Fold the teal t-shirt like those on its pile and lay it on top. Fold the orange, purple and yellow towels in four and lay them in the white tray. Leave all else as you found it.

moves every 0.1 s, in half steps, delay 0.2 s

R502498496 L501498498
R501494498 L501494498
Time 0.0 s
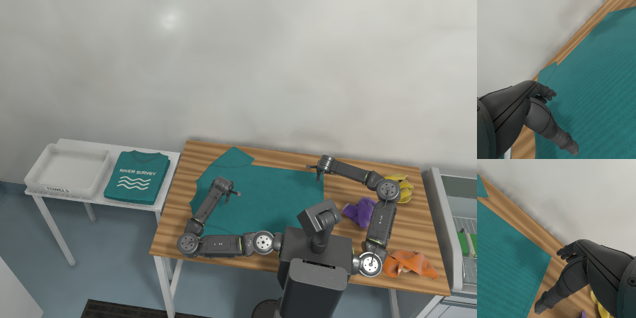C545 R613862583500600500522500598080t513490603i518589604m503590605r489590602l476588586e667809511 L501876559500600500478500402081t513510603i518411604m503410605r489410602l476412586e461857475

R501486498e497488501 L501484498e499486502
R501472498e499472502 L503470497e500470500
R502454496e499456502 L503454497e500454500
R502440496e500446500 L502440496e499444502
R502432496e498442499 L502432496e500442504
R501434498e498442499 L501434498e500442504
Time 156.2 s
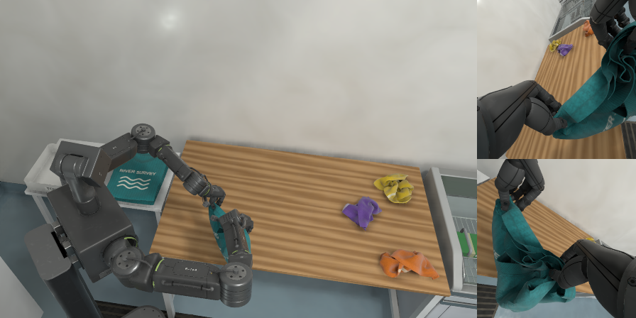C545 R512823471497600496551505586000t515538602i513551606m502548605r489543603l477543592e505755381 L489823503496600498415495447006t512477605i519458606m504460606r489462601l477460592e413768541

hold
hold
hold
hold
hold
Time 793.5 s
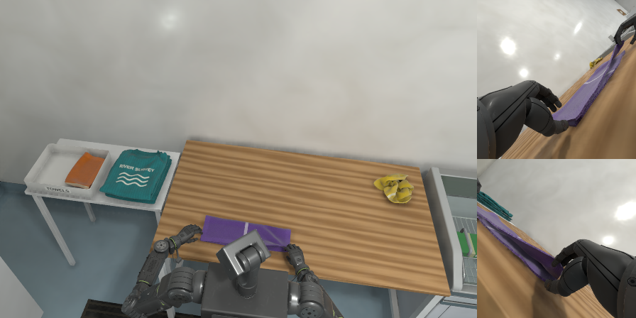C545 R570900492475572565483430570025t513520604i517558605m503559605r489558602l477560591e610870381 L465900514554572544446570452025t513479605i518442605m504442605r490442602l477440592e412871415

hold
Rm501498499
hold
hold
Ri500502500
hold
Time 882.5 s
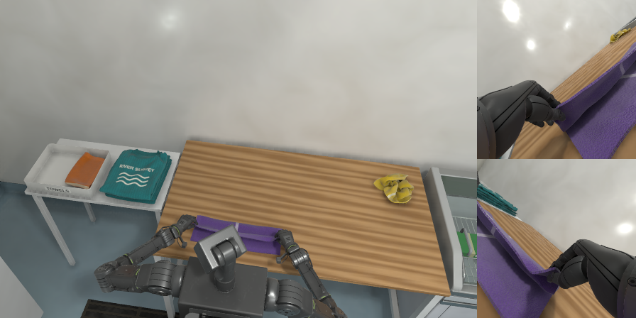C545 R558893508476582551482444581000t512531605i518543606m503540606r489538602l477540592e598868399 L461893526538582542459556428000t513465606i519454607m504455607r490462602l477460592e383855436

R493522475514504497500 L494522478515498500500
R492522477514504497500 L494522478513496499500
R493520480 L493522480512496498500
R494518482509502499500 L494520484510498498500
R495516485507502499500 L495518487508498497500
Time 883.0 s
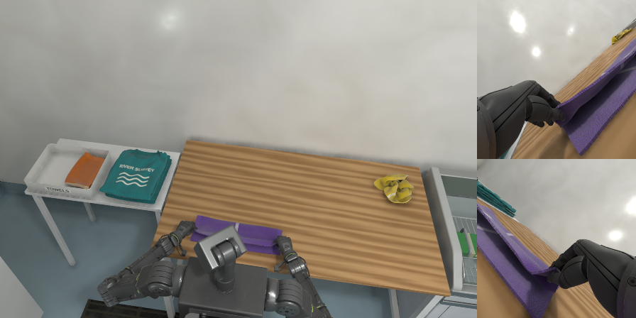C545 R558897504479577560482437576000t512531605i518543606m503540606r489538602l477540592e592872391 L460897521537578551461563433000t513465606i519454607m504455608r490462602l477460592e388864426

R495516485507502499500 L495518487
R495516487507502499500 L495518487505498498500
R495516485 L495516487505498498500
R495516487506500500500 L496518488505498498500
R496516488506500500500 L496516488507500499500
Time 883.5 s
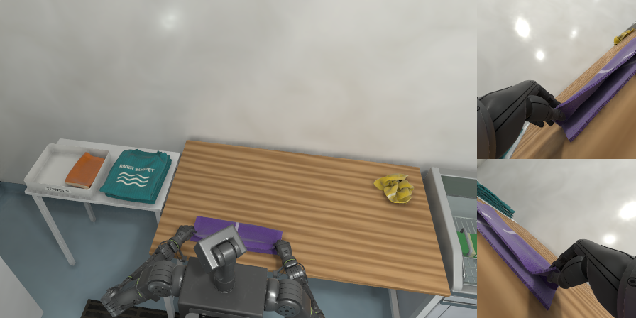C545 R557900501480574564483433572000t512531605i518543606m503540606r489538602l477540592e588874387 L459900519537574556463567436000t513465606i519454607m504455608r490462602l477460592e392869419

hold
R496506494 L496508494503500499500
hold
hold
hold
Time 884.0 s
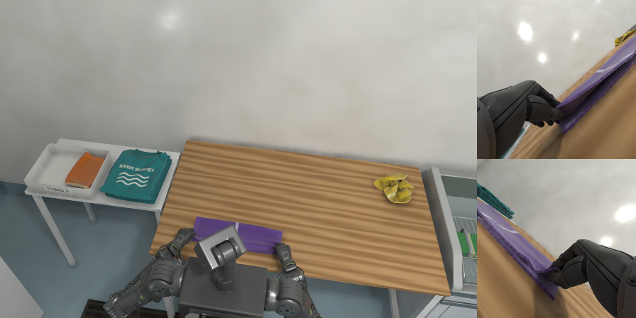C545 R557902500480572567483430570000t512531605i518544606m503540606r489538602l477540592e587875384 L459902517538572558464569438000t513465606i519454607m504455608r490462602l477460592e395871415

hold
hold
L498502499
R498502499 L500502500
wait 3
R498498499 Lt504463480i497523489
Rt503524489i499487494m501496496r500505501l498505500 L496500498t502474488i498515494m499508495r499495501l499496500
R496496498t501504497i500503499m500508499r499511501l498514501 Lt500497497i499498499m499494499r499487501l497485501
R497496497t500490500i499513500m500517499r500518500l499520500 L496498498t499513499i499490499m499488498r500481500l498482501
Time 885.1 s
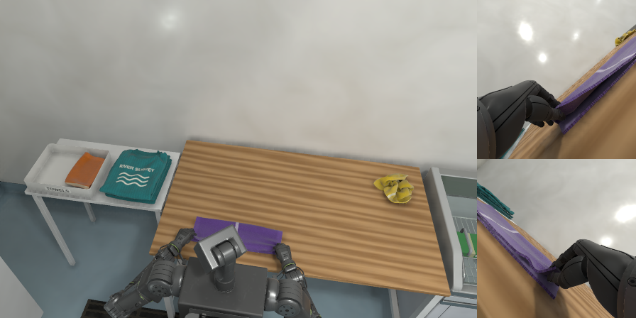C545 R557903500480572567483430570000t512531605i518544606m503540606r489538602l477540592e587875384 L460903517538572558464570438000t513465606i519454607m504455608r490462602l477460592e395872415

Rt499486500i496515500m500516499r500513500 Lt499516499i499486499m501488499r500486500l500483500
R497498497t500484501i498516499m500513499r501507499 L497498497t500519498i499486498m501488498r501493499l502491499
R497498497t500493500i499507499m500505500r501506500l501504499 L497498497t500509499i500494499m500494499r500495499l502496499
R497496497t500499500i499502500 Lt500503500i500499500m500498500
Rr500504500 L496498498r500497500
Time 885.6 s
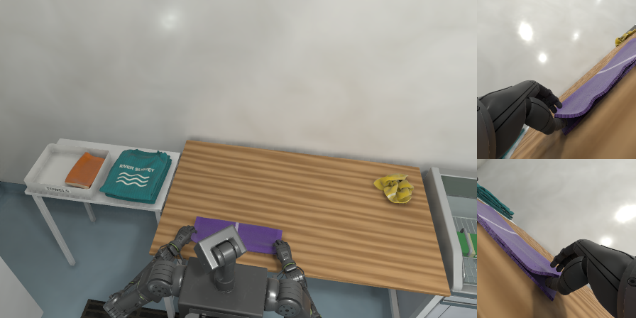C545 R557902499480572567483430570024t512521604i518557606m503558605r489555603l476559592e587875384 L459902517538572558464570438023t513478604i518442605m503443606r489444603l476441592e394871415

R498496499 Lt500499501
R498498499 Li500501500
hold
hold
R498500490 L495500491
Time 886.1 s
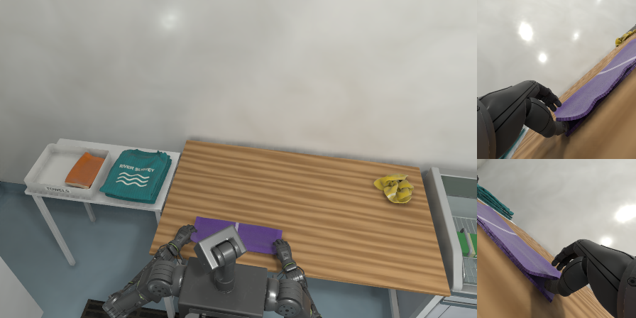C545 R557901499480572567483430570027t512520604i517559605m503559605r490559602l477561592e587874384 L459901517538572558464570438027t513481605i518441605m503441606r489441602l477439592e394871415

R501498483 L491500485
R501496477 L487498479
R502496475 L486498477
R502498475 L485498479
R501498477 L485500479
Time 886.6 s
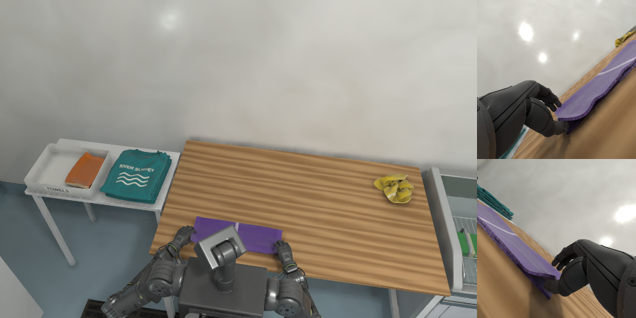C545 R558900497480572567483430570027t512520604i517559605m503559605r490560602l477561592e588874382 L458900515538572558464570438027t513480605i518441605m503441606r489441602l477439592e393870414

R502498475 L485500479
R502498475 L485500479
R502498475 L486500477
R503498477 L487500479
R501500483 L489500485
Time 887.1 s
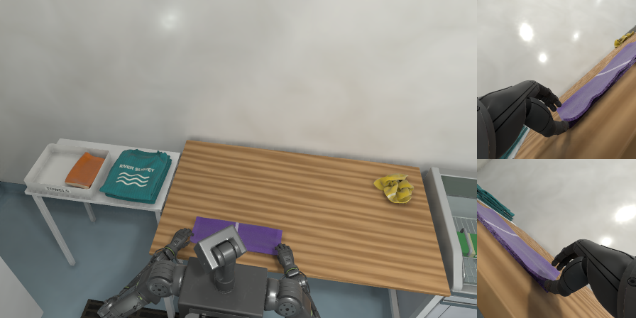C545 R559900492480572567483430570027t512520604i517559605m503559605r490560602l477561592e588872377 L456900510538572558464569438027t513480605i518441605m503441606r489441602l477439592e391869409

hold
hold
L496504498
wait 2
R506492500492500499500 L508490508494506504500t500505500i500495500m500495500r500495500l500494500
R514484502484500498500 L517478516489512511500t500511500i500489500m500489500r500489500l500489500
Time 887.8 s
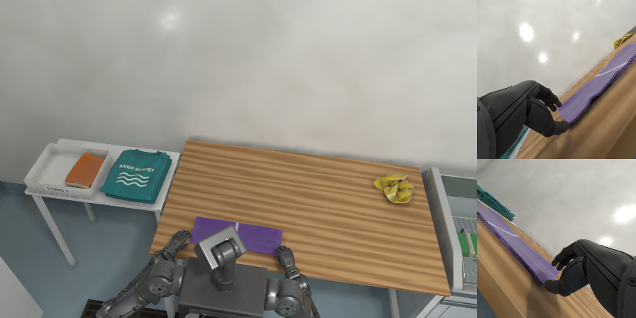C545 R559899489480572567483430570027t512520604i517559605m503559605r490560602l477561592e589870374 L454899508538572558464570438027t513480605i518441605m503441606r489441602l477439592e391867406

R520476504479500498500 L524468521485516515500t500516500i500484500m500486500r500485500l500487500
R522474505477500499500 L523466523482518516500t500516500i500485500m500484500r500484500l500488498
R524474506475502498500 L523464523482518516500i500490500
R522474505475502498500 L521464522482518516500l500495498e462410623
R522474505475500498500 L521464522482518516500e474408619
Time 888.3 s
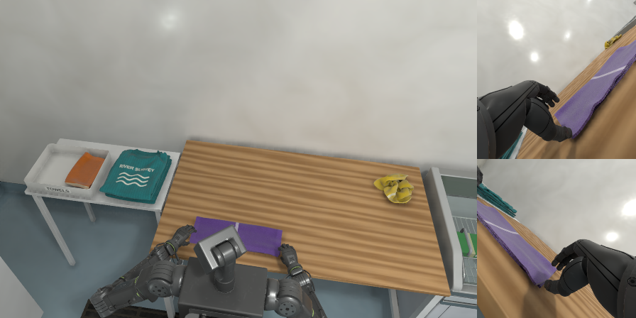C545 R563896490481578559482438576027t512520604i517559605m503559605r490560602l477561592e594866377 L458895511537578550455562436055t513494605i518426606m503427606r489426602l477425592e383860418

R523474503477500499500 L519466521482518518500e486412611
R524476504479498498500 L528478516484522517500
R524480504486496498500 L539490510489528517500
R524482504487494499500 L549498507491532516500
R523484501489492500500 L555502508493534517500
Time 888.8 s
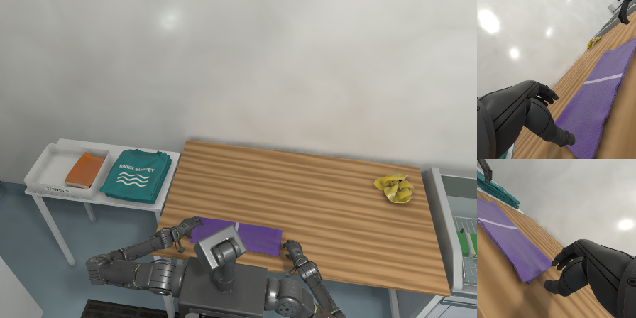C545 R568891490482587545482452586027t512520604i517559605m503559605r490560602l477561592e605858382 L464888515533588535440548436066t513500605i518422606m503421606r489421602l477422591e377842440

R523484503489492500500 L557504509493534517500
R523484501489492500500 L557504509495536517500
R523484503489492500500 L557502509495536517500
R522484500489492500500 L554502512495534517500
R517484501489492500500 L554504512495534517500
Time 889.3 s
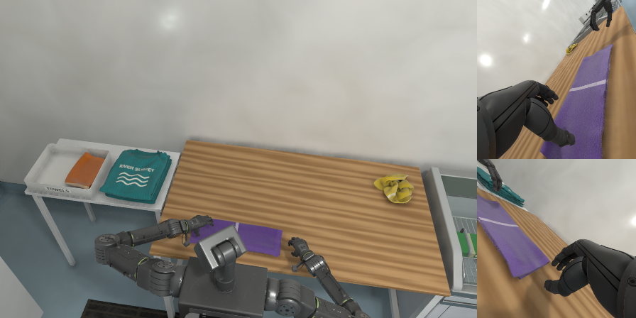C545 R574888491480591537478459588027t512520604i517559605m503559605r490560602l477561592e615844388 L475888516529593524422537450066t513500605i518422606m503421606r489421602l477422591e382833457

R516484498489492500500 L553504513495534517500
R516484498489492500500 L554504512493534517500e581466577
R518484499489492500500 L557502509494536515500e586478570
R518484499489492500500 L558502507494536515500
R517482501489492500500 L558502507494536515500
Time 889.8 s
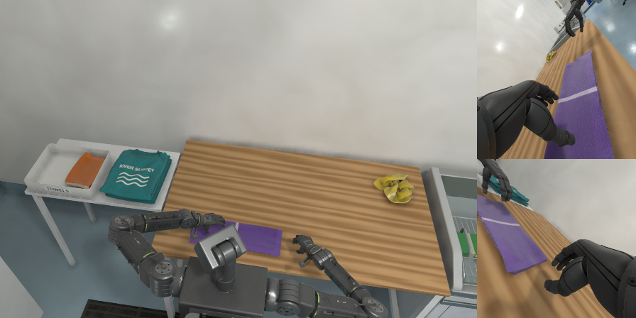C545 R579884492478593529473466590027t512520604i517559605m503559605r490560602l477561592e621830393 L487889518522597514408525469066t513500605i518422606m503421606r489421602l477422591e394825472

R514482502489492500500 L558504507494534515500
R514482504491492501500 L560504508494534515500
R516482504491494501500 L560504508494534515500
R517482505489494500500e501490507 L560504508496534516500
R517482505489494500500e500498504 L560504508496534516500
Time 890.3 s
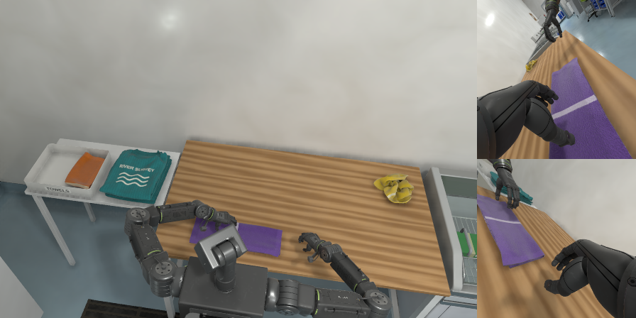C545 R586881492477595521468473591027t512520604i517559605m503559605r490560602l477561592e622822395 L499890519513599506401513492066t513500605i518422606m503421606r489421602l477422591e407826481

R517484505490492498500e500500504 L557504504496532516500
R510488502494494500500e499504502 L540502502496524509500
Re499504502
hold
hold
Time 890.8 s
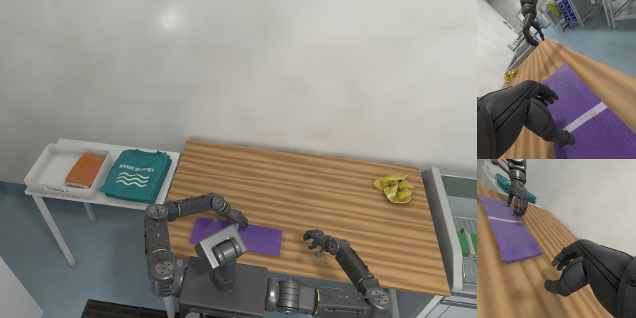C545 R591878492476596514464478591027t512520604i517559605m503559605r490560602l477561592e623820396 L511891521503600500401503515066t513500605i518422606m503421606r489421602l477422591e424828487

hold
L498502499
L498510499
L494522498
L493534497
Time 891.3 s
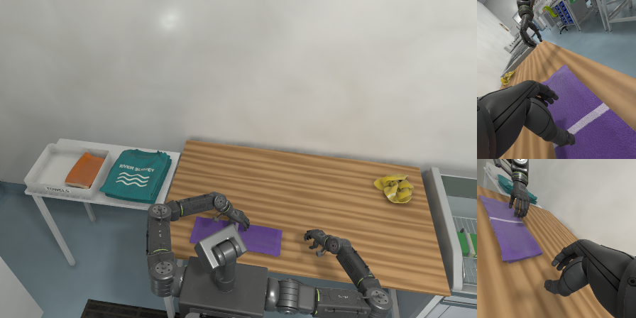C545 R591877492476596513464479591027t512520604i517559605m503559605r490560602l477561592e623820396 L512890521503600500401503517066t513500605i518422606m503421606r489421602l477422591e426828487

L490542498500498500500
L492546499
L493546497
L493542497
L494530498
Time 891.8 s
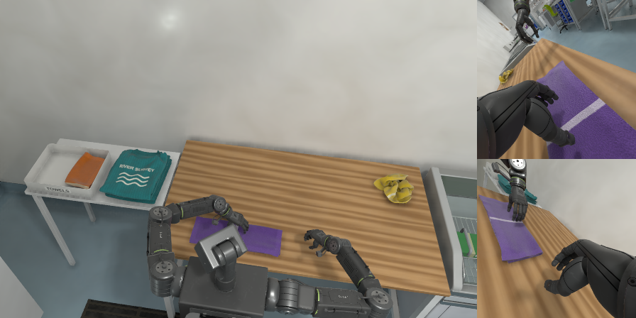C545 R591877492476596513464479591027t512520604i517559605m503559605r490560602l477561592e623820396 L511897521502600499401503516066t513500605i518422606m503421606r489421602l477422591e427832486

L496522498
L496516498e528500505
L496516498
L496516498
L498514499
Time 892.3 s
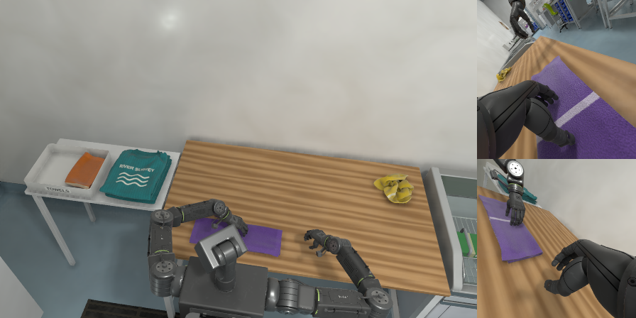C545 R591877492476596513464479591027t512520604i517559605m503559605r490560602l477561592e623820396 L511903520502600499401503516066t513500605i518422606m503421606r489421602l477422591e428835485

hold
hold
hold
Lt500498500i500502500m500503500r500503500l500503501
Lt500492500i500507500m500508500r500508500l500508501
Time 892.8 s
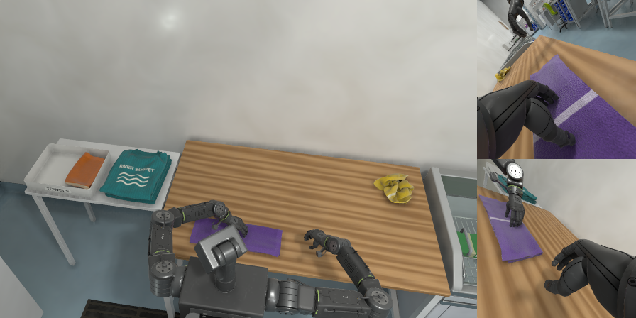C545 R591877492476596513464479591027t512520604i517559605m503559605r490560602l477561592e623820396 L511904520502600500401502516067t513501605i518422606m503421606r489421602l477422591e429836485

Lt500488500i500511500m500512500r500512500l500512501
Lt500488500i500511500m500512500r500512500l500510500
Lt500488500i500511500m500512500r500512500
Lt500489500i500512500m500512500r500512500l499506499
Lt500489500i500512500m500513500r500512500l500509499
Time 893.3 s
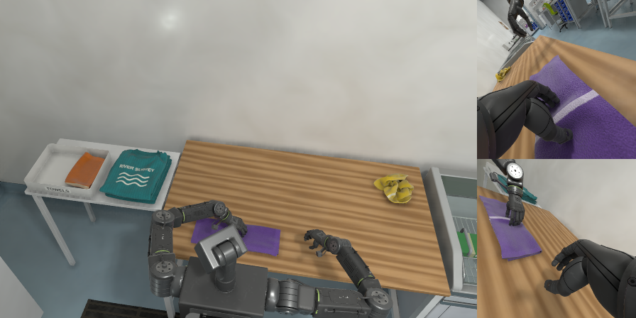C545 R591877492476596513464479591027t512520604i517559605m503559605r490560602l477561592e623820396 L511904521502600500401502516048t513493605i518432606m503432606r489433602l477436593e429836485

Lt500489500i500513500m500513500r500513500l500510500
Lt500489500m500511500r500506500l500506500
Lt500488499i500507499m500506499r500505500l500505500
Lt500489499r500503500l500504500
Lt501486496i499509497m500506498r500507500l500508500
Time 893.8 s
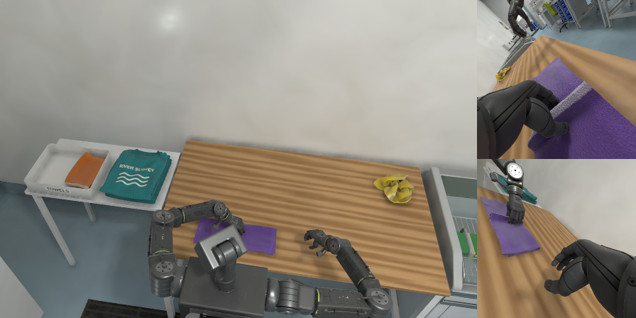C545 R591877492476596513464479591027t512520604i517559605m503559605r490560602l477561592e623820396 L511904521503600500401503516021t512482605i518447606m503448606r489449602l477446592e429836485

Lt503475491i499515495m500509497r500507500l500507500
Lt504468486i499519493m500511496l500506500
hold
Lt504471487i497515494m501508497r500503499l500502500
Li494512495m501508497r500504499l500503500
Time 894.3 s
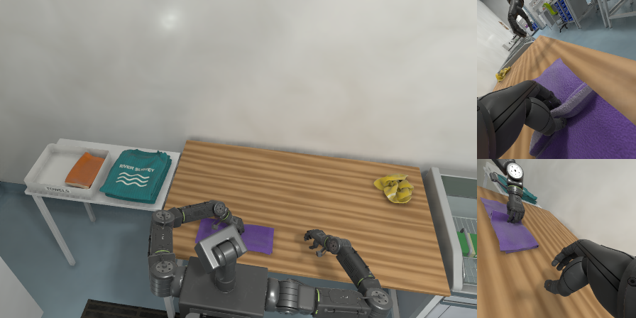C545 R591877492476596513464479591027t512520604i517559605m503559605r490560602l477561592e623820396 L511904521503600500401503516007t513474604i521455604m503454604r489456603l477455592e429836485

Lt502474489r501505499l500503500
Lt501479493i493510497m500507498l500503500
Lt501484495i494508497r501504499
Lt501487497i495507498m501505499l501502500
Lt501489498m501505499
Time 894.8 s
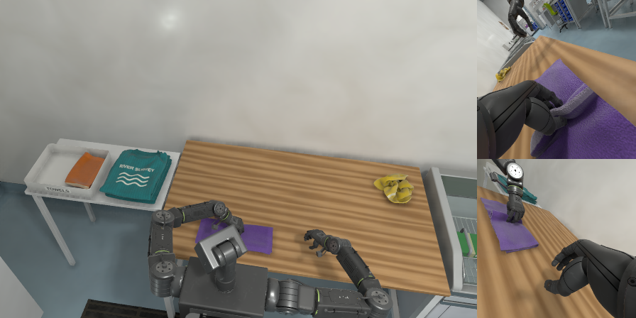C545 R591877492476596513464479591027t512520604i517559605m503559605r490560602l477561592e623820396 L511904520503600499401503516006t513474604i520456605m503455605r489459603l476459592e429836485

Lt501491498i499505499m501504499
Lt501492498i500505499
Lt501492499
Lt501493499i500504499
Lt501493499m500503499
hold
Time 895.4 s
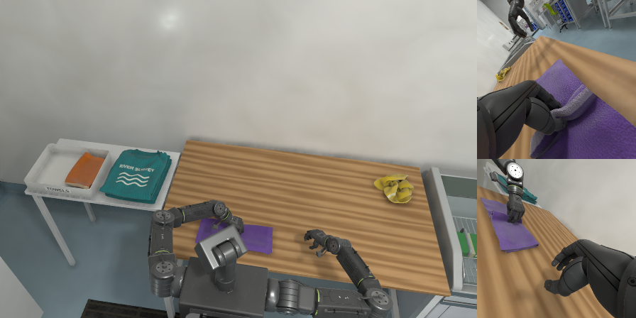C545 R591877492476596513464478591027t512520604i517559605m503559605r490560602l477561592e623821396 L511904520503600499401503516008t512477605i518456606m503455606r489460603l477460592e429836485

Lm500504499
hold
hold
hold
hold
Lt501493499
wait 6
L494502500
L494496500
L494492500
L496486498
L497482497
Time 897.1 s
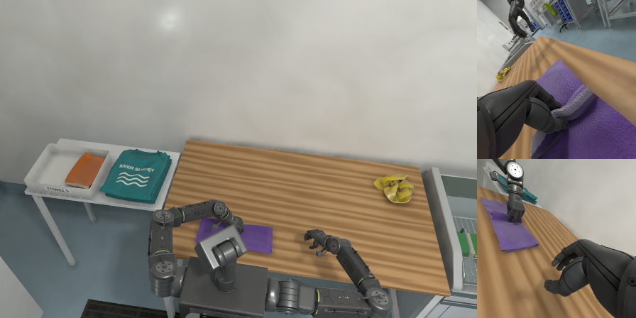C545 R591877492476596513464479591027t512520604i517559605m503559605r490560602l477561592e623821396 L511903521502600499401502516009t512478606i518456606m503456607r489460603l477460592e428835485

L497480497
L496482498
L498480499
L498472499
L498460499
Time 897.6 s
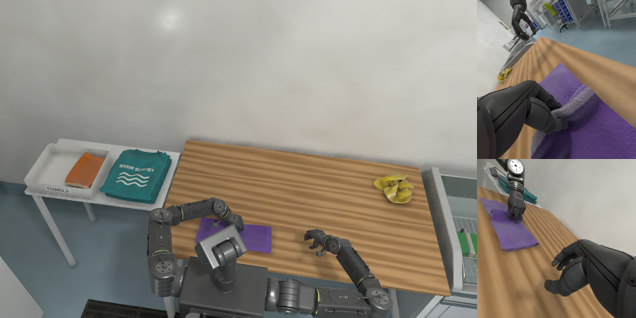C545 R591877492476596513464479591027t512520604i517559605m503559605r490560602l477561592e623820396 L511900520502600500401502516009t512478606i518456606m503456607r489460603l477460592e427833486

L496452498e512464512
L496448498
L496448498
L496448498499498497500
L496448498
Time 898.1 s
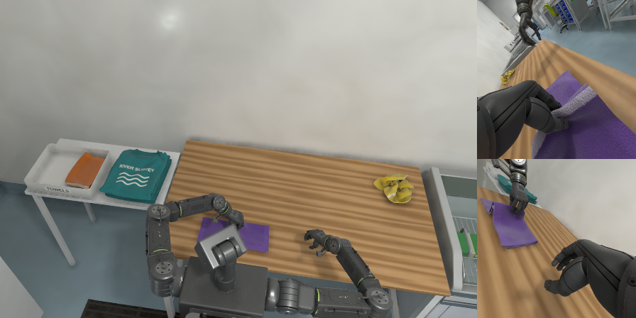C545 R591877492476596513464479591027t512520604i517559605m503559605r490560602l477561592e623820396 L511891520502600500401502516009t512478606i518456606m503456607r489460602l477460592e425828487

L496448498
L496448498
L498448499
L498448499501500498500e520464510
L497448497499500497500
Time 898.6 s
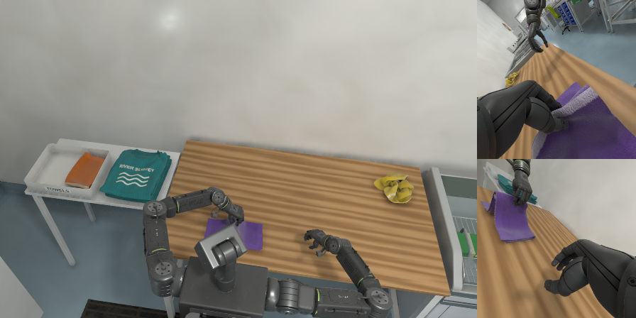C545 R591877492476596513464479591027t512520604i517559605m503559605r490560602l477561592e623820396 L510880520503600499401503515009t512478606i518456606m503456607r489460602l477460592e422823487

L496448498
L496448498499500497500
L496446498
L496448498
L496446498
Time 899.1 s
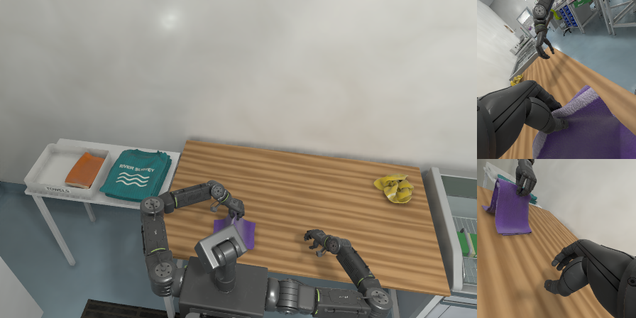C545 R591877492476596513464479591027t512520604i517559605m503559605r490560602l477561592e623820396 L511869520505600499401505515009t512478606i518456606m503456607r489460602l477460592e420817487

L498448499499500497500
L496448498
Re499506502 L496448498e523466507
L496448498501498498500
L496448498
